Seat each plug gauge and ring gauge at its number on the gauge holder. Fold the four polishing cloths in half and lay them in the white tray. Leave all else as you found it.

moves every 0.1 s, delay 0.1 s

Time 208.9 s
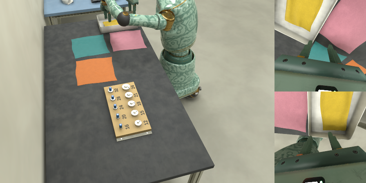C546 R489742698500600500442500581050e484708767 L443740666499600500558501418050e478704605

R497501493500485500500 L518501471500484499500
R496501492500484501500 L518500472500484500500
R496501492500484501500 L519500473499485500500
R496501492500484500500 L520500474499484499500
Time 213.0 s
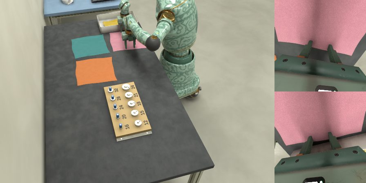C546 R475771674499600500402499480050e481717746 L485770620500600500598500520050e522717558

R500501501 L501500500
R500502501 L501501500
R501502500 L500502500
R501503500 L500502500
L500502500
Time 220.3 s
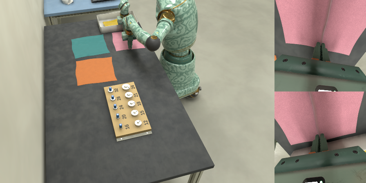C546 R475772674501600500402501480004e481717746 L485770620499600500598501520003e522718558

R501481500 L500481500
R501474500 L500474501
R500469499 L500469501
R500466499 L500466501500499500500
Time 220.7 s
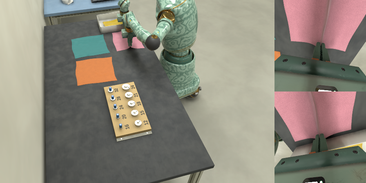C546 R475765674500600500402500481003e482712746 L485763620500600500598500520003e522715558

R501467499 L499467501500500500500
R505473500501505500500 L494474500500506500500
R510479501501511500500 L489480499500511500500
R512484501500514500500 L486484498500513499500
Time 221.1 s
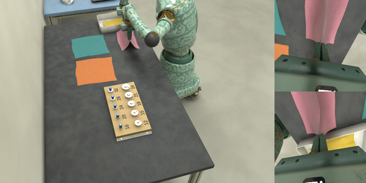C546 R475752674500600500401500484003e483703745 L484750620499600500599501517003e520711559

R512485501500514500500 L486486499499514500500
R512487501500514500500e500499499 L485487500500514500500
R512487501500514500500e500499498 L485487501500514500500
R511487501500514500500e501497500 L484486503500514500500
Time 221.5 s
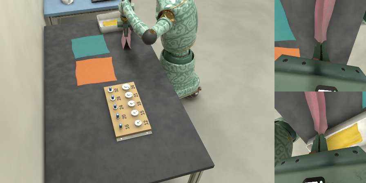C546 R480745674500600500400500504003e484701745 L478744620500600500600500497003e516708562

R511486501500514500500e502494500 L484486505500514501500
R511488501500514500500 L485488507500514501500
R510490501500514499500 L485491507500514500500
R509491502500514499500 L484491508500514500500
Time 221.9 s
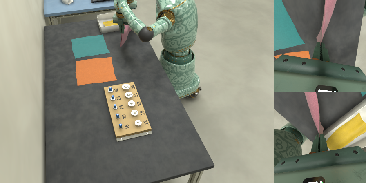C546 R484740674500600500403500524003e485699745 L471738622500600500597500477003e511705565

R509491502500514500500 L484491510500513500500
R509491502500514500500 L484491512500514501500
R508490502500514500500 L484491514500514501500
R507490502500514500500 L484491514500514500500
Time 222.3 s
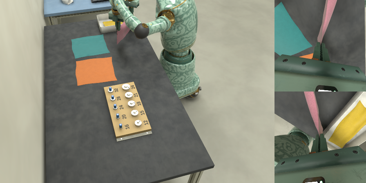C546 R488736675500600500410500544003e485698745 L464735626500600500590500457003e504703570

R507491502500514500500 L484490515500514500500
R507491501500514500500 L484491516501514500500e486493515
R506491500501514500500 L485491516501513501500e488491515
R506491500501514500500 L486491517500513501500e489489516
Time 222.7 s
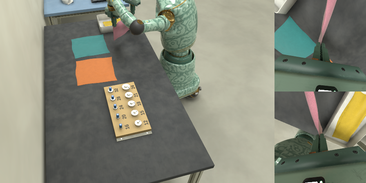C546 R490732675500600500421500561003e486696745 L457731632501600500580500440003e497700577

R506492500500514500500 L486492518500514501500
R504492501499514500500 L486493520500514500500
R503493501500514500500 L486493521500514500500
R502493505500513500500 L486493524500513501500
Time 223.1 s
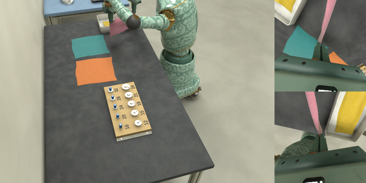C546 R492729675500600500435500576003e486694744 L451728640500600500566500425003e492697585

R501494509500512500500 L487494527500512501500
R498496513500512500500e499500506 L487496530500511500500e486492527
R497498515500511500500e497505512 L486498532501511500500e487493529
R497499516500510500500 L487498533501510501500e486497529
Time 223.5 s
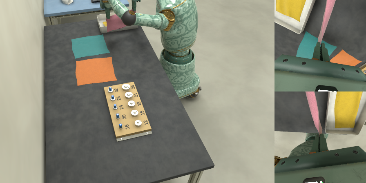C546 R492727679500600500450500587003e486694747 L445726651501600500552500414003e485695596

R496500517500510500500 L487500533500510501500e486501532
R496499517501510500500 L487499533500510501500e486502534
R496500516501510500500 L489500533500510500500
R496503514500510500500 L490503531501509500500
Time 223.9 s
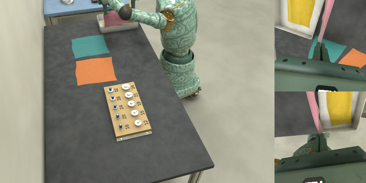C546 R491727686500600500463500593003e485696753 L439725665500600500538500408003e479694610

R496507512500509500500 L490508528501509501500
R498512508500505500500 L494512518
R499516505 L498516508500502501500
R500514502 L500513502
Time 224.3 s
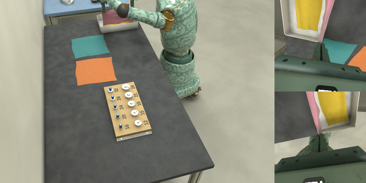C546 R489730691500600500474500597003e485699758 L436728676501600500527500404003e476697620

R500509500 L500509501
R501504500
L501501500
R501499500500501500500
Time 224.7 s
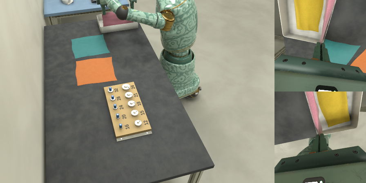C546 R489734691500600501474500597003e484702759 L435733677500600500527500404003e475700620

hold
hold
hold
hold
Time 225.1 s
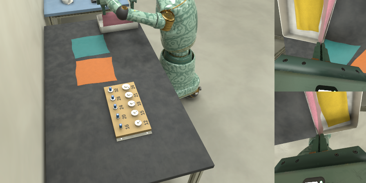C546 R489734691500600501475500597003e484702759 L435733677500600501527501404003e475700620

hold
hold
hold
hold
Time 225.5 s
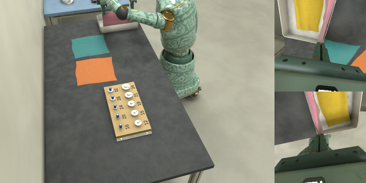C546 R489734691500600501475500597003e484702759 L435733677500600501527501404003e475700620

hold
hold
hold
hold
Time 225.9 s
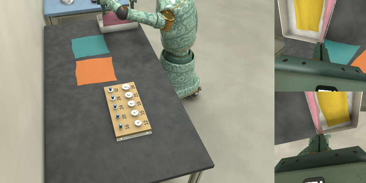C546 R489734691500600500475500597003e484702759 L435733677500600501527501404003e475700620

hold
hold
hold
hold
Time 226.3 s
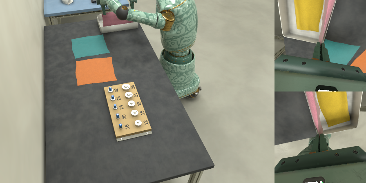C546 R489734691500600501475500597003e484702759 L435733677500600501527501404003e475700620

hold
hold
hold
hold
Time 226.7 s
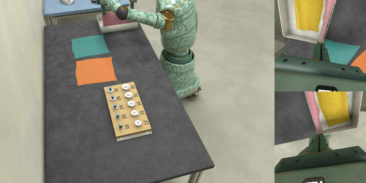C546 R489734691500600500475500597003e484702759 L435733677500600501527501404003e475700620

hold
hold
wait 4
R501501500 L501501500
R501504500 L501503500
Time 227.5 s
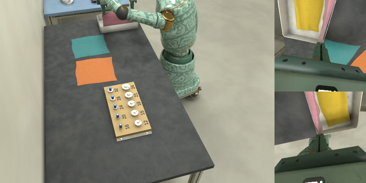C546 R489734691500600500475500597003e484702759 L435733677500600501527501404003e475700620

R501508501 L501506500
R502511501 L502510500
R503514501 L503514501
R503517501 L503517502
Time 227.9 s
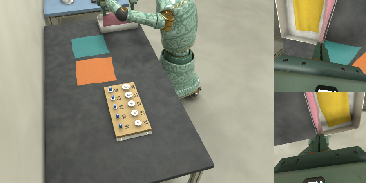C546 R489738691500600501475500597003e483704760 L436737677500600501527501404003e474702619

R501518504 L502517504
R500518507500499500500 L500517506
R499516510 L499516510
R497515512 L498515513
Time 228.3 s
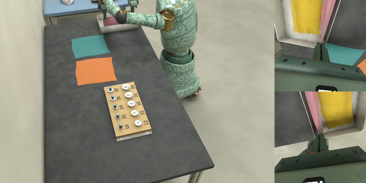C546 R489746693500600501474500597003e482710762 L436744679500600501527500404003e473707619

R497514514 L497513514
R497514514 L497514514
R497513514e502514515 L497514514
R496513514 L496514513
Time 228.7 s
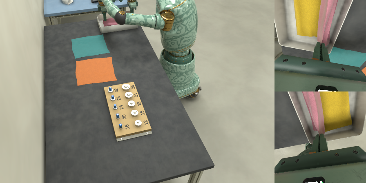C546 R488752699500600500474500597003e483715768 L434750685500600500527500404003e472711624

R496513514 L497513514
R497514514 L497513514
R497513514 L496512514
R497512515 L496512514
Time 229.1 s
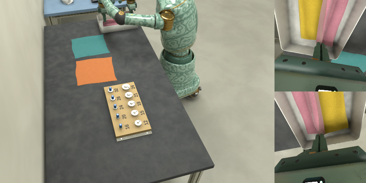C546 R486758705501600500474500596003e484720774 L433756690500600500527500404003e471715630

R496511516 L497511516
R495510517 L496509517
R496508517500501501500 L496508518
R496507517 L496507518
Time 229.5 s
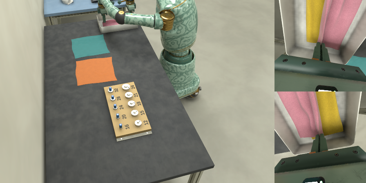C546 R484763712501600500474500597003e486723781 L431761697500600500527500404003e471718637

R496507518 L495507517
R496507517 L495507517
R496505515 L496506514
R497504511 L498504511
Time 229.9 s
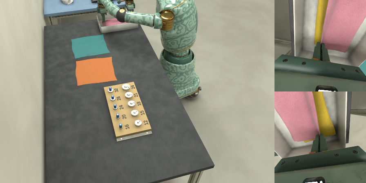C546 R483766719500600500474500597003e490725789 L429764705501600500527500404003e472720647

R498503508 L498502507
L499501505
R500500502
hold
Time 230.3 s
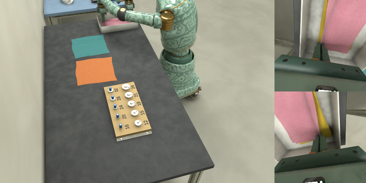C546 R482767722500600500474500597003e492725792 L428765707500600500527500404003e473721652

hold
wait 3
R501499500500500500520 L501499500500500500519
hold
hold
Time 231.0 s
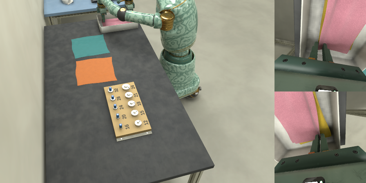C546 R482767722500600500474500597020e492725792 L428765707500600500527500404022e473721652

hold
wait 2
R500499501 L500499501
R500498502 L500498502
R500495503 L500494504
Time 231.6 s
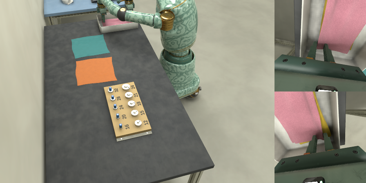C546 R482767722500600500474500597023e492725792 L428765708500600500527500404022e474721652

R500490504 L499490504
R500486503 L499486503
R500481501 L500481501
R501479499 L501478499
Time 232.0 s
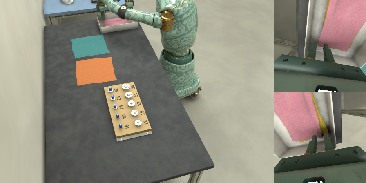C546 R481762724500600500474500597023e493723794 L428761709500600500527500404022e475719655

R502478497 L501477497
R503478494 L502478494
R504480490 L504480490
R504482487 L504482486
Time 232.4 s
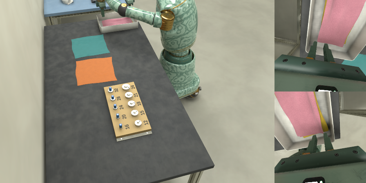C546 R482753722500600500474500597023e492717792 L428752707500600500527500404022e475714655

R504482485 L505483486
R505482486 L505482486
R505483486 L505482486
R505485488 L504485487
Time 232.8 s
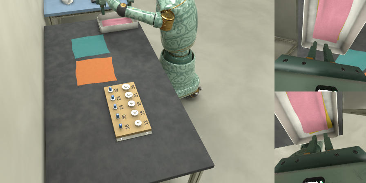C546 R483746716500600500474500597023e489712786 L430745702500600501527501404022e474710648

R504487490 L503487490
R503490492 L503490492
R502493494 L503493495
hold
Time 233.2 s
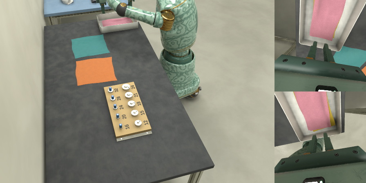C546 R484741712500600500474500597023e488708781 L431740698500600501527501404022e473707643

hold
L500499500
R501499500
hold
R500499500500499500528 L501500499500499500528
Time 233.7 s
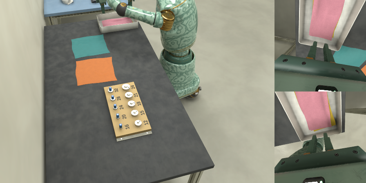C546 R484741712500600500474500597023e488707781 L431739697500600500527500404022e473706643

R498500501500498500500 L500500497500498500500
R495500502500496500500 L498500494500496500500
R491501503500493500500 L495500490500493500500
R487501504500489500500e501501504 L494501486500490500500
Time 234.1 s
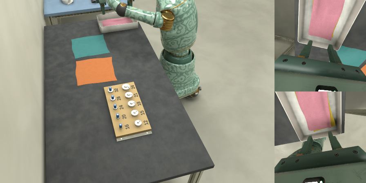C546 R483741712500600500471500596051e488707781 L430740696500600501530500405050e473706641

R483501505500487500500 L492501482500487500500
R480502506500485500500 L492502480500485500500
R478501506500484501500 L492502479500484501500
R477502506500484501500 L493502480499484501500
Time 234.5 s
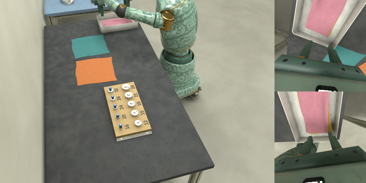C546 R476742714500600500455500589051e489706783 L427740689500600501546500411050e473706637

R476502505500484500500 L493502480500484500500
R475502505500484500500 L494502481500484500500
R475502504500484501500 L495502480500484500500
R474502503500484501500 L496501481500484500500
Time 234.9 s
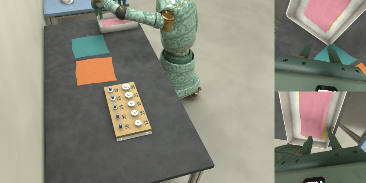C546 R466743717501600500435500576051e490704783 L424742681500600501565501424050e473706630

R474501502500484501500 L496501482500485500500
R473501502500485501500 L496502483499485500500
R473502501500485501500 L497502484499484500500
R472502501500484500500 L498501485500484500500
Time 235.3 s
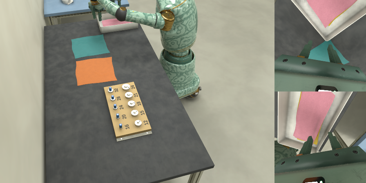C546 R455744718500600500419500559051e489703780 L421743673500600500581500441050e473706625

R472502500500484500500 L499501485500484500500
R471501499500484501500 L499502485500484500500
R471502498500484501500 L499502487500484500500
R470502497500484501500 L499502488500484500500
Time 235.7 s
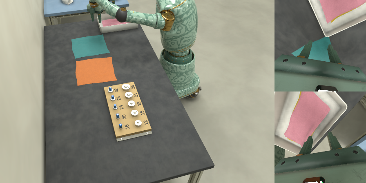C546 R443745718501600500408501539051e487701774 L420744667500600500592500462050e474705620

R470502496500484501500 L500502489500485500500
R471502496500484501500 L500502489500485500500
R471502495500484501500 L500501490500485500500
R473502494500486501500 L500501492500486500500
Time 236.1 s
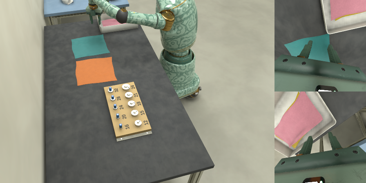C546 R430746717500600500401500517051e485701764 L420745662500600500599500484050e474704616

R477502494500489500500 L500501494500488500500
R484501495500491500500 L501501496500491500500
R490500497500494501500 L501500497500494500500
R495500499500497501500
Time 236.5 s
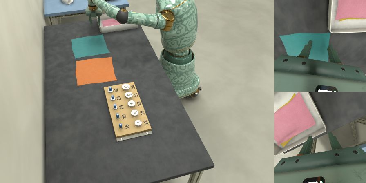C546 R420747715501600500400501499051e483702748 L419746659500600500600500502050e475704614

hold
hold
hold
hold
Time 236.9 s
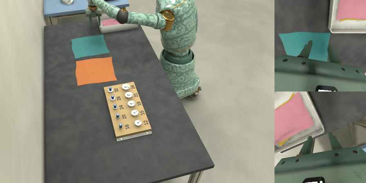C546 R418747715500600500400500497051e483703746 L419746659500600500600500504050e475704614

B501500501
B502502505
B504504511
B507506516
B509508521
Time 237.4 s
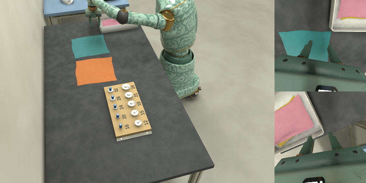C546 R417747712500600500400500495051e482703744 L419746656500600500600500505050e475704612

B510510526
B511511529
B513511531
B514512532
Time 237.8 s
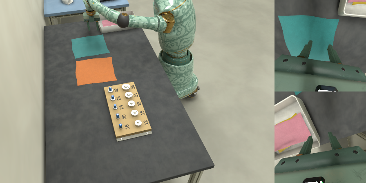C546 R412747696500600500401500488051e474703732 L417746640500600500599500512050e477704600

B514512533
B513512533
B512511531
B511510527
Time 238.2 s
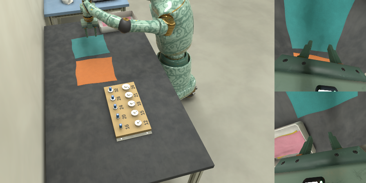C546 R405747674500600500402500479051e464703716 L417746619500600500598500522050e480704585

B509509523
B508507519
B506505514
B504503508
